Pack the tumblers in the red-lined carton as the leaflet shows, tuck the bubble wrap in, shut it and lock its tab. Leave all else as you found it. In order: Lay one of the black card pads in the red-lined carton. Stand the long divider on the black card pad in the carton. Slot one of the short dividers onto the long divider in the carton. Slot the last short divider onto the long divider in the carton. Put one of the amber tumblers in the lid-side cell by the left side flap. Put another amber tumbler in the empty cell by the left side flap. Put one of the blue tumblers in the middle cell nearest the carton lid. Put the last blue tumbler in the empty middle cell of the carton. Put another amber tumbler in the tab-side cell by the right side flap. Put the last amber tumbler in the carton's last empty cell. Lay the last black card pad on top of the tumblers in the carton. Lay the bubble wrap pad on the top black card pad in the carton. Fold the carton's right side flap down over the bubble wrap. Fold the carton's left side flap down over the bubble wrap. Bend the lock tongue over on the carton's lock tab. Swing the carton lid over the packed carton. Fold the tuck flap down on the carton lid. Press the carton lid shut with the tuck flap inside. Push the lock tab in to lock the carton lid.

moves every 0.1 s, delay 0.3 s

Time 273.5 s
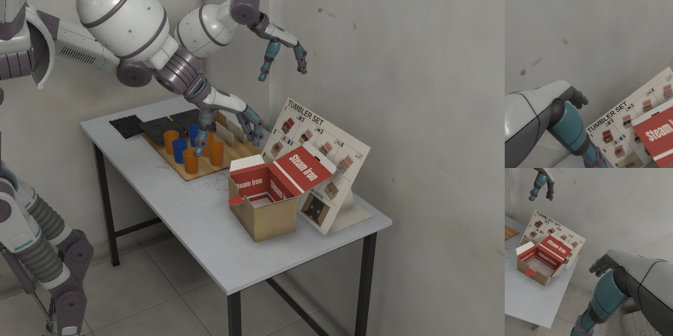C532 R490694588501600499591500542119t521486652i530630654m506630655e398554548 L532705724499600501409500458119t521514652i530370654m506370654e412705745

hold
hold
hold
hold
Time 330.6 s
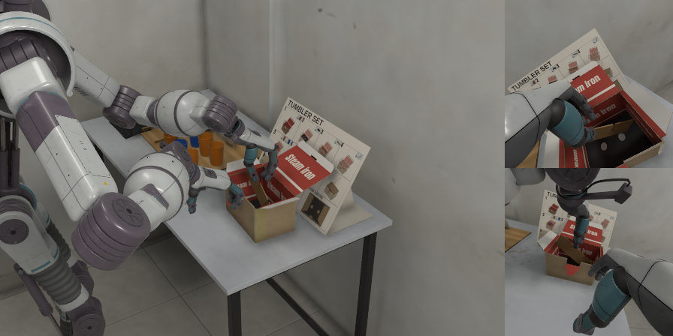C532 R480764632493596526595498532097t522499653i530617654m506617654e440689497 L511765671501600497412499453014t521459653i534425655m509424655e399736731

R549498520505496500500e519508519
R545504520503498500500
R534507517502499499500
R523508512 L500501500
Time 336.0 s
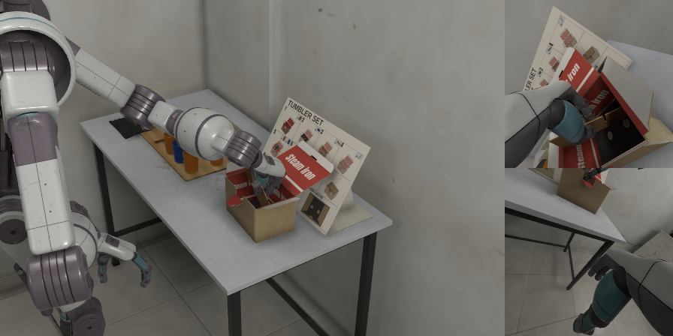C532 R412815610500600500600500498097t522499653i530617654m506617654e408723504 L513777668475590536414497449001t522455653i534434655m509433655e418728712

Lt501488496
Lt502487496i498508497m499506497
hold
hold
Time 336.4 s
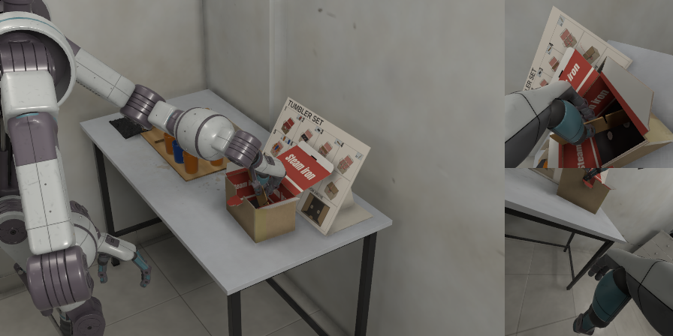C532 R412815610500600500600500498097t522499653i530617654m506617654e408723504 L513777668475590536414496449000t521453653i534435655m509433654e418728712

L500496499
L501491498499500499500
L500484498498500498500
L498479501497500497500
L496475505493499495500
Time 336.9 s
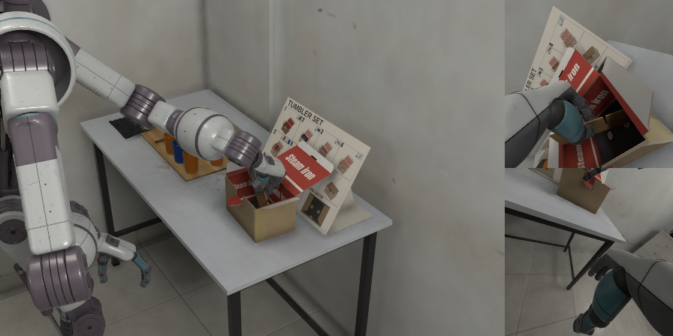C532 R411815610500600500600500498097t522499653i530617654m506617654e408723504 L512777668475590536414496449000t521453653i534436655m508433654e418728712

L494475508489498492500
L493478509486496490500
R499500500 L493481508485495489500e477512521
L494484506484494489500e477512517
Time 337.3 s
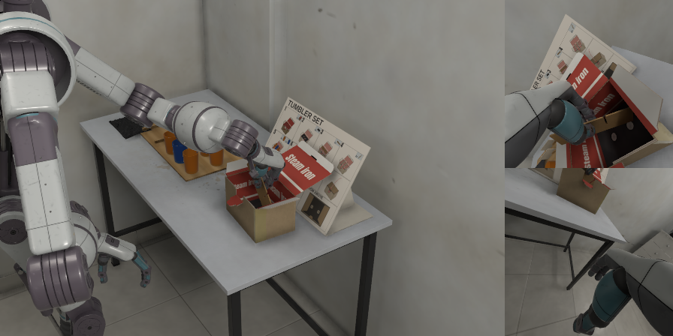C532 R412815610500600500600500498097t522499653i530617654m506617654e408723504 L512769668479593531414498449000t521453653i534436655m508433654e417728716

L495487504485493489500e477513513
L496489501485492489500
L497491500486492489500
L498492500488493490500
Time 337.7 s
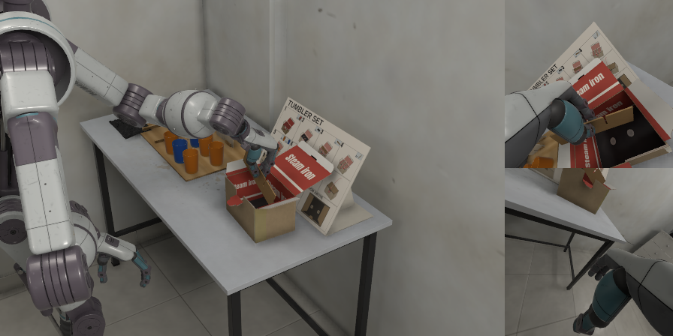C532 R411815610500600500600500498097t522499653i530617654m506617654e408723504 L510761670492599511417499444000t521453653i534436655m508433654e408732724

L499495500491494492500
L499497499494496496500
L500499499
hold
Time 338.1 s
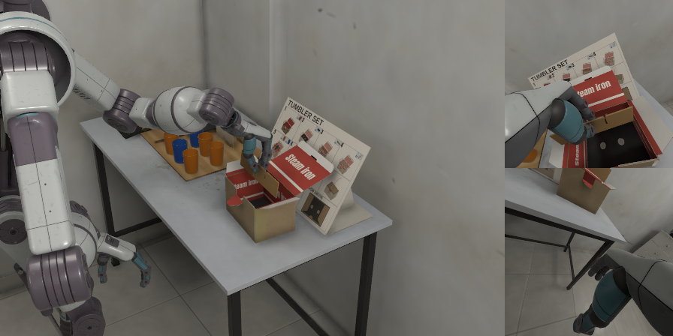C532 R411815610500600500600500498097t522499653i530617654m506617654e408723504 L510757670507599491423499436000t521453653i534436655m508433654e399738726

L500501500501500500500
hold
L500500500
hold
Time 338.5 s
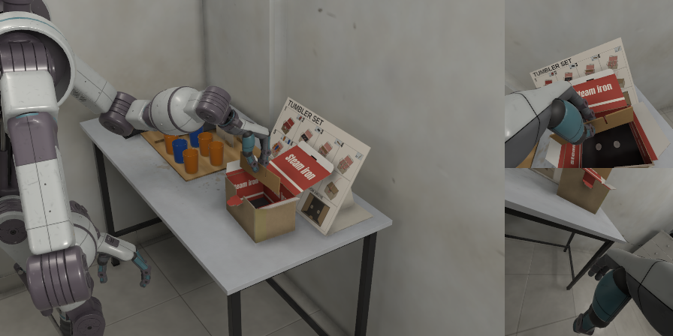C532 R411815610500600500600500498097t522499653i530617654m506617654e408723504 L510756669511598486426499433000t521453653i534436655m508433654e397740726

hold
L499505499501496497500
L498511499502492494500
L497516498503492494500
L498516499502495496500e493505497
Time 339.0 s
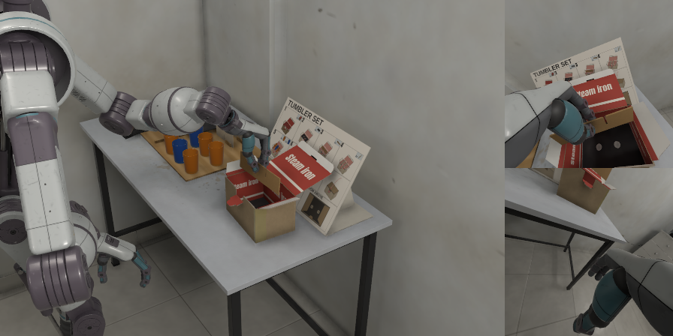C532 R411815610500600500600500498097t522499653i530617654m506617654e408723504 L510756669511598487426499433000t521453653i534436655m508433654e397740726

L499516499
L500515501
L500510501
L500504500
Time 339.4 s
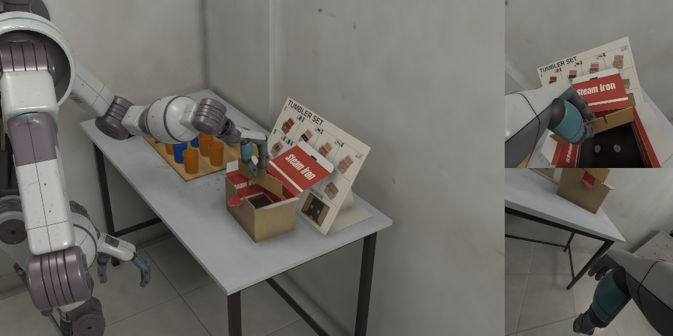C532 R411815610500600500600500498097t522499653i530617654m506617654e408723504 L509761669519598491432506427000t521453653i534436655m508433654e394743723

hold
hold
hold
hold
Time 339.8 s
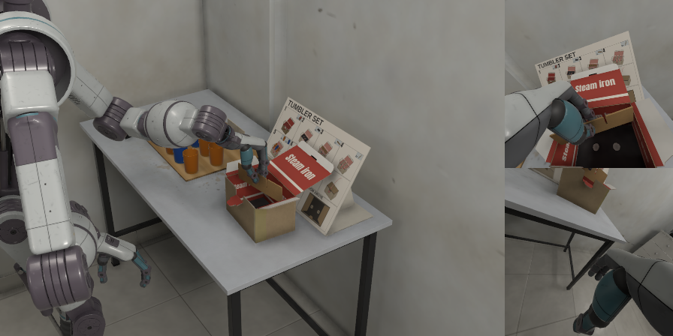C532 R411815610500600500600500498097t522499653i530617654m506617654e408723504 L509765669519598491432506427000t521453653i534436655m508433654e392744723

hold
L500508500500505500500
L501516500500510500500m500505498
L501524501500514500500
L501525501500515499500e488498520
L500528501500512499500e489499517
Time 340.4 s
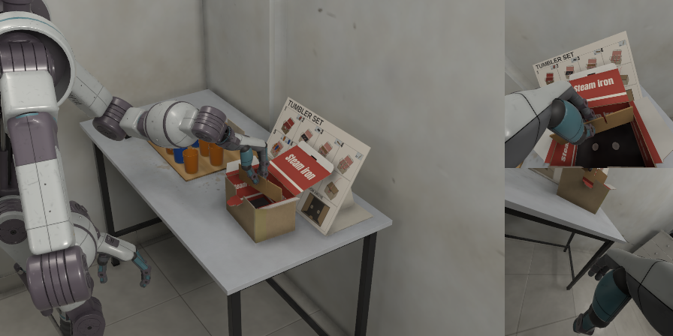C532 R411815610500600500600500498097t522499653i530617654m506617654e408723504 L509767669518598490429506429000t521453653i534436655m508433654e392744724

L500529501499509499500
L500531499
L500528500
L500522500
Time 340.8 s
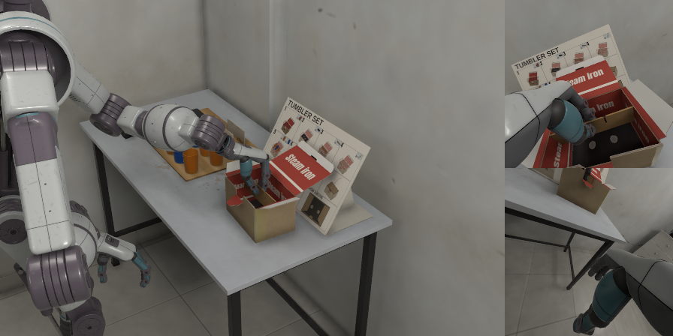C532 R411815610500600500600500498097t522499653i530617654m506617654e408723504 L510777669517598488418507443000t521453653i534436655m509433654e388743730

L500515500
L500511500
L500509500e500500501
L500505500
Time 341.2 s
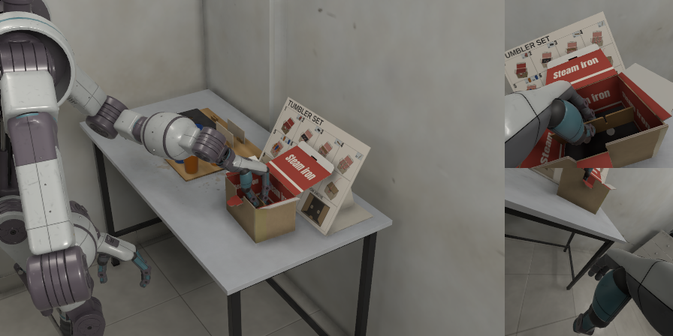C532 R411815610500600500600500498097t522499653i530617654m506617654e408723504 L510788669517598486417507445000t521453653i534436655m509433654e385745730

L500502500
hold
hold
Lt501494498i499504499m500503499
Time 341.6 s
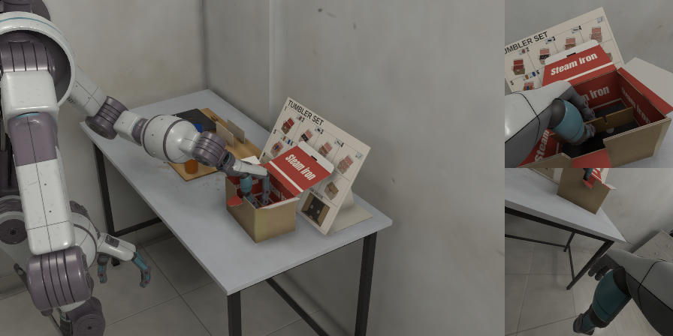C532 R411815610500600500600500498097t522499653i530617654m506617654e408723504 L510791669517598486417507445000t521453653i534436655m509433654e384745730

Lt500501500i500501500m500501500
Li500499500m500499500
hold
Lt500500499i500498500m500498500
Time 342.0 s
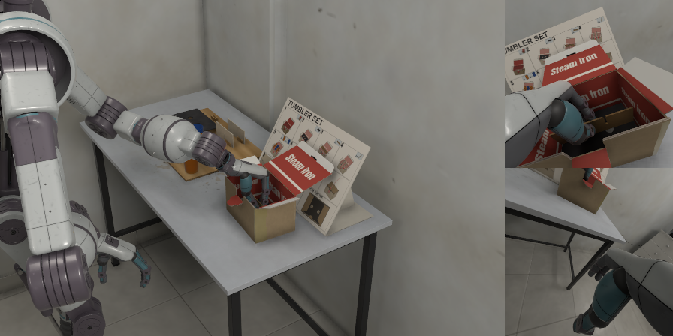C532 R411815610500600500600500498097t522499653i530617654m506617654e408723504 L510791669517598486417507445000t521453653i534435655m509433654e384745730

Lt500501500
Li500498500m500498500
Lt500501500
Li500497500
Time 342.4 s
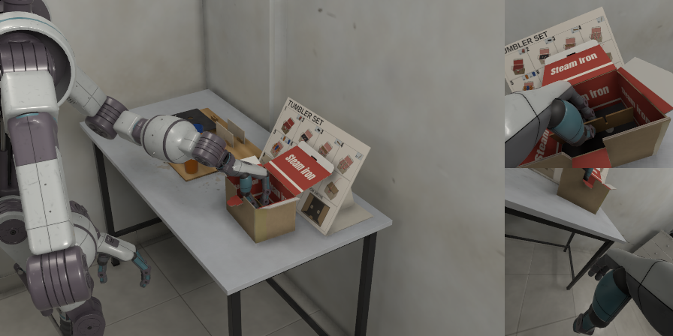C532 R411815610500600500600500498097t522499653i530617654m506617654e408723504 L509791669517598486417507445002t521455652i534434655m509431654e384745730

Li500496499
Lt500499500
Li500498500
Lm500499500
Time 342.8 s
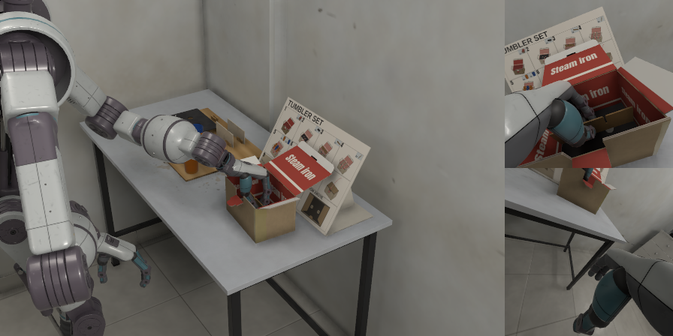C532 R411815610500600500600500498097t522499653i530617654m506617654e408723504 L510791669517598486417507445005t521456653i534431655m509429654e384745730

hold
Lt500500501
hold
hold
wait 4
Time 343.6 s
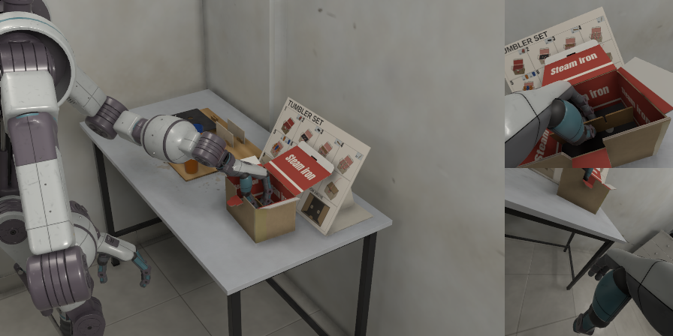C532 R411815610500600500600500498097t522499653i530617654m506617654e408723504 L510791669517598486417507445006t521455654i534429655m509429654e384745730

hold
Lt501503500i500497500m500497500
Lt501504500
Lt500503500
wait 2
L500499500
L500498500
L500496500
L500494500
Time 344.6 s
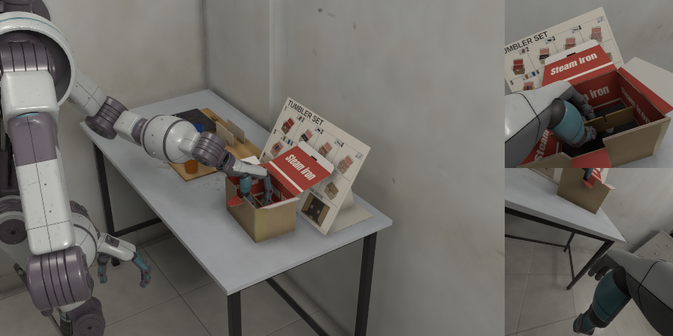C532 R411815610500600500600500498097t522499653i530617654m506617654e408723504 L510791669517598486417507445012t521458654i534426655m509426654e384745730

L500491500
L500486500
L500481500
L500482501
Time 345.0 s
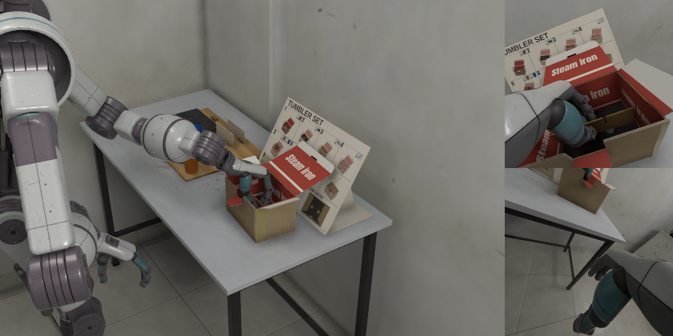C532 R411815610500600500600500498097t522499653i530617654m506617654e408723504 L509789669517598486417507445012t521458654i534426655m509426654e384745730

hold
L500498500
hold
hold
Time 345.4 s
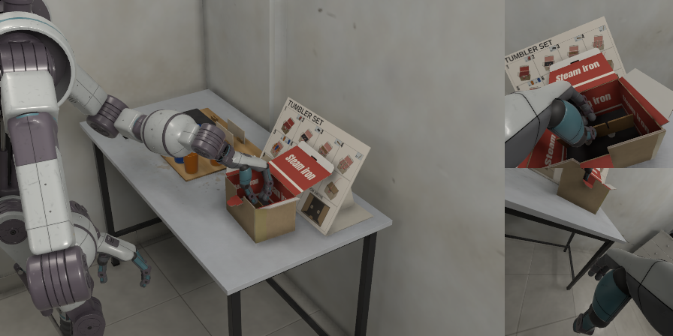C532 R411815610500600500600500498097t522499653i530617654m506617654e408723504 L509784669517598486417507445012t521458654i534426655m509426654e385745731

L500490500t500501500i500499500m500499500e504496503
L500480500t500504500i500496500m500496500e507494505
L501468500e510492505
L500464500e511492504
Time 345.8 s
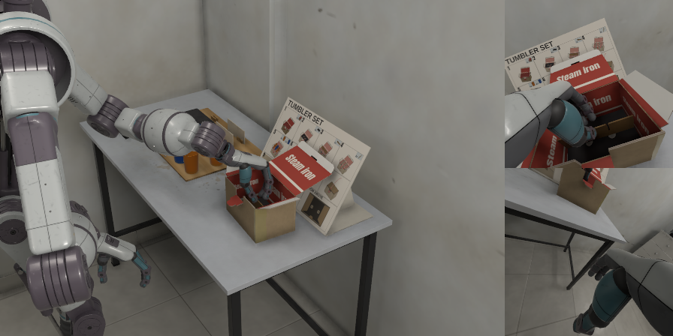C532 R411815610500600500600500498097t522499653i530617654m506617654e408723504 L509782669517598486417507445012t521458654i534426655m509426654e386744731

L500458501
L499457504
L496459512501501501500
L494463522e505487519
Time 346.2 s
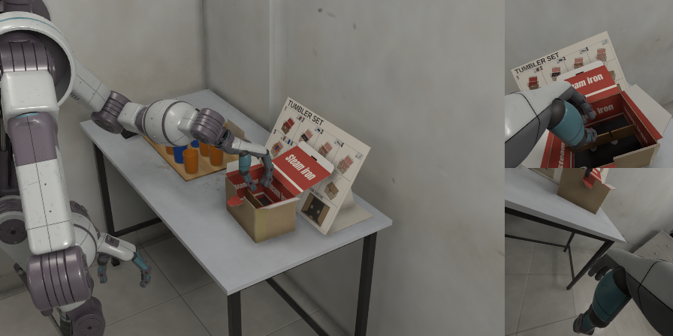C532 R411815610500600500600500498097t522499653i530617654m506617654e408723504 L510769669517598486417507445020t521462654i534422655m509422654e389742733

L491474536501500502500e496487528
L488487546501500503500e486489532
L486501553502500503500e476492535
L485507555502501502500e470492536
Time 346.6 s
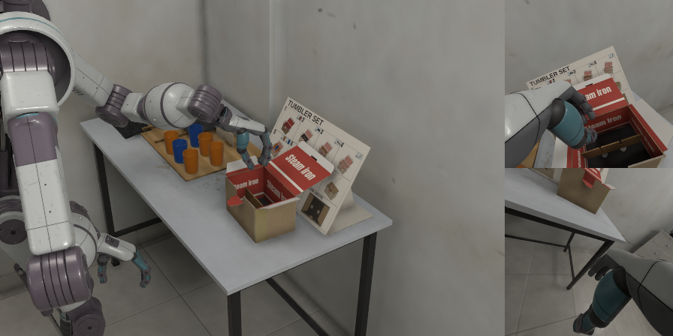C532 R411815610500600500600500498097t522499653i530617654m506617654e408723504 L508753675517598487416507446020t521462654i534422655m509422654e392738737

L484513556502501502500e467492535
L485514556502501502500e466490533
L485514556502500502500e467489531
L485514556501500502500e467487530
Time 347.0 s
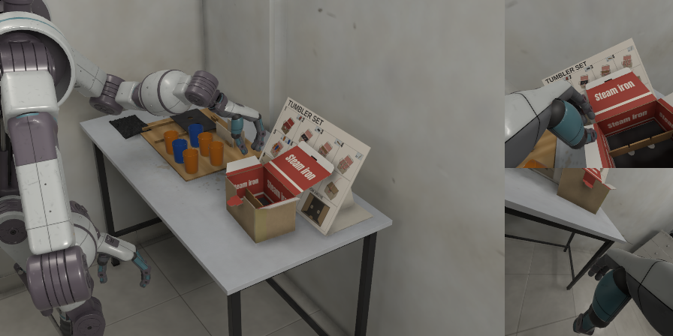C532 R411815610500600500600500498097t522499653i530617654m506617654e408723504 L502754696513599489416506446020t521462654i534422655m509422654e384734751

L484515556501500503500e468487529
L484514556502501502500e468486527
L484513556502501502500e469485525
L485513556502500502500e470484523
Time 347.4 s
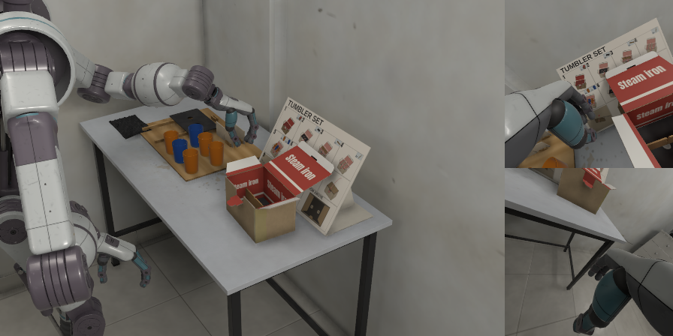C532 R411815610500600500600500498097t522499653i530617654m506617654e408723504 L496759719510599491415504447020t521462654i534422655m509422654e370730764

L485513556501500502500e472483522
L484515555502500502500e472483520
L484515556502500502500e474483519
L485513556502501502500e476482517
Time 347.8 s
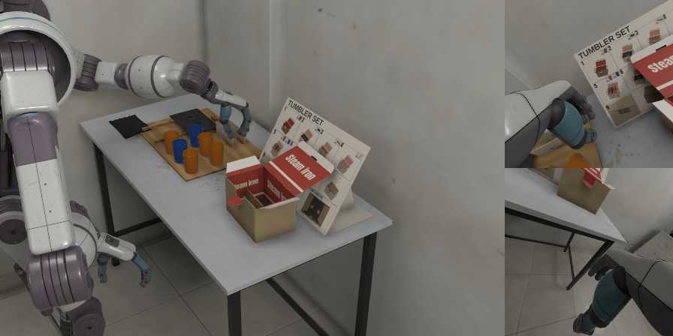C532 R411815610500600500600500498097t522499653i530617654m506617654e408723504 L491764739508600494415503448020t521462654i534422655m509422654e358724774

L485514556e478483515
L485513555501500502500e479483514
L484514555502500502500e482484512
L485514555502500502500e484485511
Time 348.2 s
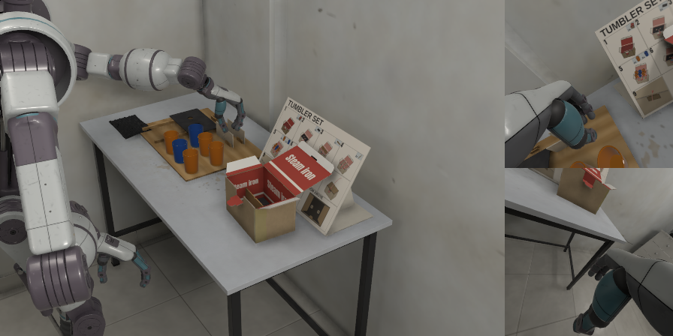C532 R411815610500600500600500498097t522499653i530617654m506617654e408723504 L483770764504600497414502449020t521462654i534422655m509422654e348717782

L485513554502501501500
L486512549502500501500
L489509537501500501500
L493506525501500501500
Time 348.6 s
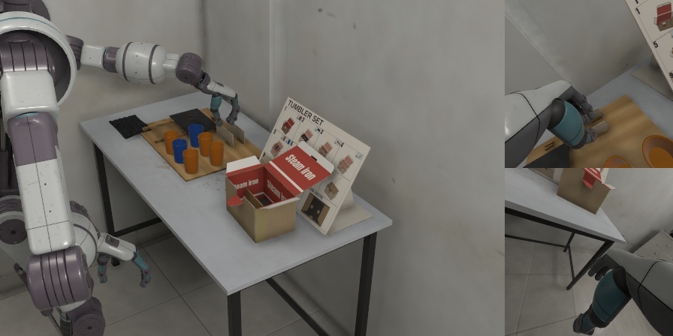C532 R411815610500600500600500498097t522499653i530617654m506617654e408723504 L478776786501600499414500449020t521462654i534422655m509422654e340710787

L497503512
hold
L500500500
hold
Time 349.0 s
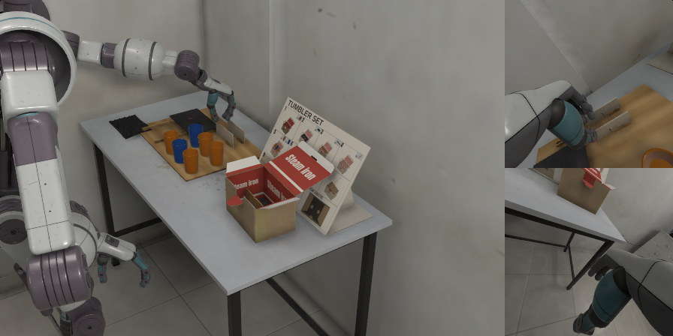C532 R411815610500600500600500498097t522499653i530617654m506617654e408723504 L474779801500600500414500449020t521462654i534422655m509422654e337707789

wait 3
L500506499
L500512498500499500500
L500517498
L500516499
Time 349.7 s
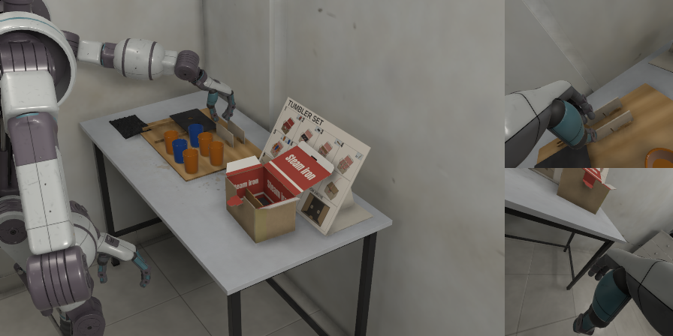C532 R411815610500600500600500498097t522499653i530617654m506617654e408723504 L473779801500600500414500449020t521462654i534422655m509422654e337707789

L500514499
L499512499
L500511500
L500509500
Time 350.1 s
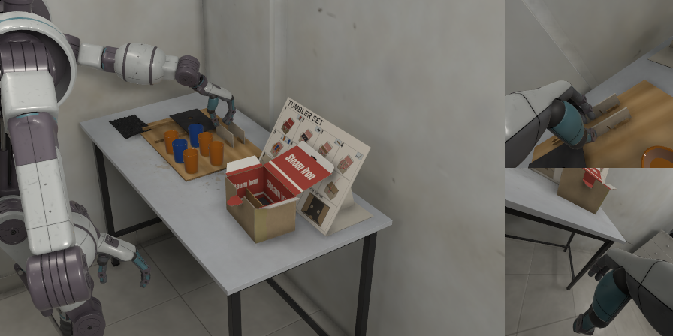C532 R411815610500600500600500498097t522499653i530617654m506617654e408723504 L474784800500600500414500449020t521462654i534422655m509422654e337709788

L500506500
L500503500
hold
Lm500498501
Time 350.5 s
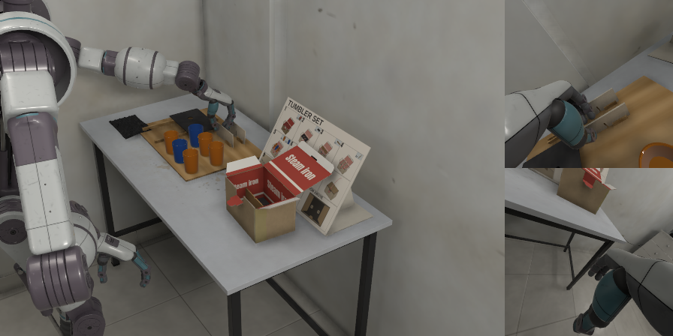C532 R411815610500600500600500498097t522499653i530617654m506617654e408723504 L473789800500600500414500449020t521462654i534422655m509423654e338711787

Lm500497501
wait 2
Lt500495500i500504500m500502501
Lt500494500i500505500m500504501
Lt500494500i500506500m500505500
Lt500494500i500506500m500506500
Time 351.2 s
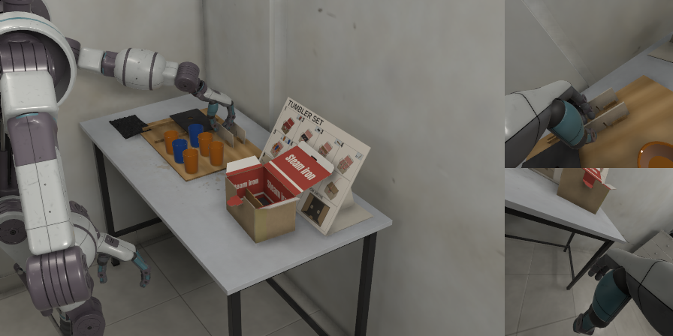C532 R411815610500600500600500498097t522499653i530617654m506617654e408723504 L473789800500600501414501448019t521462654i534422655m509423654e338712786

Lt500495500i500506500m500506500
Lt500495500i500506500m500505500
Lt500499499i500502499m500501499
Lt500495498i499502499m500502499
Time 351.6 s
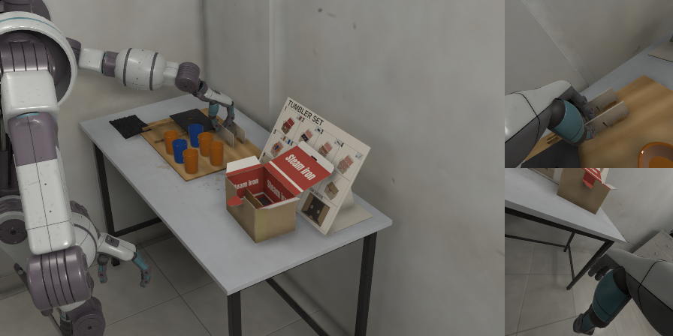C532 R411815610500600500600500498097t522499653i530617654m506617654e408723504 L474790800500600501414500449007t521456654i534428655m509429655e338712786

Lt501490496i499503498m500504497
Lt502486495i498506498m499506497
hold
hold
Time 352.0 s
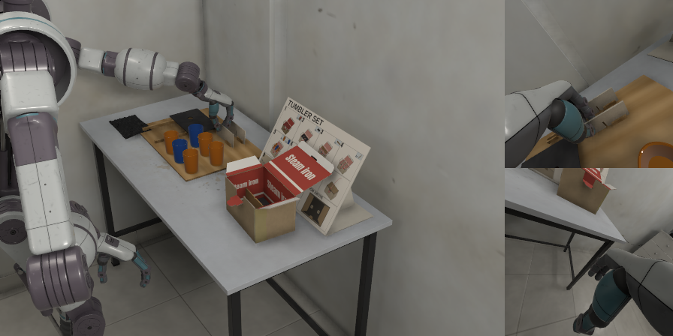C532 R411815610500600500600500498097t522499653i530617654m506617654e408723504 L473790800500600500414500449001t521453653i534432655m509432654e338711786

L500491501t501488496
L500480500e498489507
L501468499
L501463495500501500500
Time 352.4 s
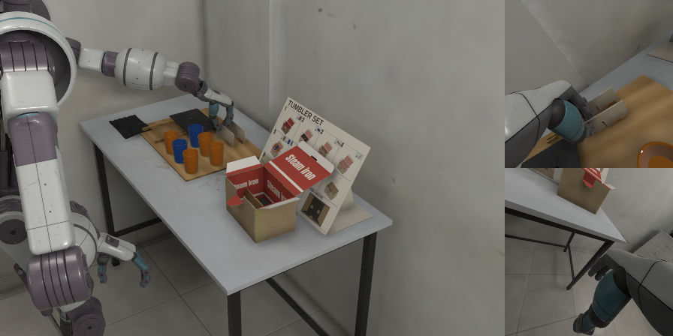C532 R411815610500600500600500498097t522499653i530617654m506617654e408723504 L473790800500600500414500449000t521451653i533433654m509433654e338711786

L504458490499503500500
L506458483499505501500
L510463473500508501500
L513468464500510500500
